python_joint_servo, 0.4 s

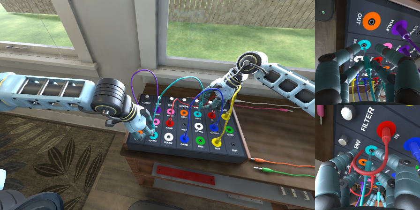R joints 83 41 -80 85 -79 80 14, 534 -124 123, -2 38 -92, -88 -44 -17, 23, tips 19 -20 131, 19 19 131, -19 13 134, -19 -12 134. L joints 101 58 -100 139 -100 66 100, 375 96 123, 25 -29 -92, 94 32 16, 23, tips 19 20 131, 19 -19 131, -19 -12 133, -19 12 134. Torso joints 599. Base. Camera 131 14 537, 66 12 -75, 18 -98 0
right.servo_j([1.453, 0.714, -1.399, 1.477, -1.371, 1.397, 0.246])
right.gripper.move(0.023)
right.move_thumb(0.019, -0.020, 0.131)
right.move_index(0.019, 0.019, 0.131)
right.move_middle(-0.019, 0.013, 0.134)
right.move_ring(-0.019, -0.012, 0.134)
left.servo_j([1.760, 1.014, -1.754, 2.425, -1.743, 1.148, 1.752])
left.gripper.move(0.023)
left.move_thumb(0.019, 0.020, 0.131)
left.move_index(0.019, -0.019, 0.131)
left.move_middle(-0.019, -0.012, 0.133)
left.move_ring(-0.019, 0.012, 0.134)
torso.move(0.599)
base.move(0.000, 0.000, 0.000)

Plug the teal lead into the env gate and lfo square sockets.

right.servo_j([1.424, 0.719, -1.406, 1.481, -1.375, 1.373, 0.238])
right.move_index(0.019, 0.020, 0.131)
right.move_middle(-0.019, -0.006, 0.126)
right.move_ring(-0.019, 0.004, 0.127)
left.servo_j([1.726, 1.014, -1.779, 2.424, -1.799, 1.127, 1.761])
left.move_thumb(0.019, 0.019, 0.131)
left.move_middle(-0.019, 0.005, 0.126)
left.move_ring(-0.019, -0.004, 0.127)
